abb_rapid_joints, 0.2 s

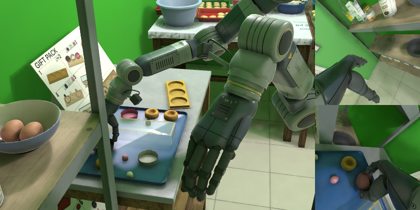R joints 45 47 -63 54 42 -46 -1, 632 -336 33, 0 0 -100, 100 4 0, 56, tips 15 11 124, 24 82 126, 6 82 125, -10 41 58, -22 41 52. L joints -25 55 31 89 -35 -97 -1, 593 207 303, 0 0 -100, -94 -34 0, 96, tips 15 12 123, 21 -106 124, 4 -106 125, -13 -107 122, -28 -104 102. Torso joints 699. Base. Camera 881 632 726, -36 -79 -50, -90 43 -4
T_ROB_R: MoveAbsJ [45.3,47.0,-62.9,54.0,41.6,-45.5,-1.2], vmax, fine, tool0;
T_ROB_R: g_MoveTo 56.1;
T_ROB_R: Set_thumb [15.3,11.1,124.4];
T_ROB_R: Set_index [23.7,82.2,125.8];
T_ROB_R: Set_middle [5.8,82.2,125.5];
T_ROB_R: Set_ring [-10.0,41.2,57.5];
T_ROB_R: Set_little [-21.7,40.9,52.3];
T_ROB_L: MoveAbsJ [-25.0,54.9,31.0,89.0,-35.4,-96.7,-0.5], vmax, fine, tool0;
T_ROB_L: g_MoveTo 96.0;
T_ROB_L: Set_thumb [15.1,12.0,123.1];
T_ROB_L: Set_index [21.1,-105.7,124.2];
T_ROB_L: Set_middle [4.0,-106.2,125.3];
T_ROB_L: Set_ring [-12.5,-106.9,121.5];
T_ROB_L: Set_little [-28.1,-104.4,102.2];
Set_torso [698.5];
Set_base [0.0,0.0,0.0];

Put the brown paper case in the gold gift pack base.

T_ROB_R: MoveAbsJ [47.0,48.0,-64.1,57.4,41.8,-48.1,0.5], vmax, fine, tool0;
T_ROB_R: g_MoveTo 41.2;
T_ROB_R: Set_thumb [15.3,22.6,123.5];
T_ROB_R: Set_index [23.1,76.2,125.5];
T_ROB_R: Set_middle [5.9,76.2,124.5];
T_ROB_R: Set_ring [-10.2,41.3,57.5];
T_ROB_R: Set_little [-21.4,41.1,51.7];
T_ROB_L: MoveAbsJ [-25.0,54.7,31.0,89.1,-35.3,-96.6,-0.5], vmax, fine, tool0;
Set_torso [699.8];
Set_base [0.1,0.0,0.0];
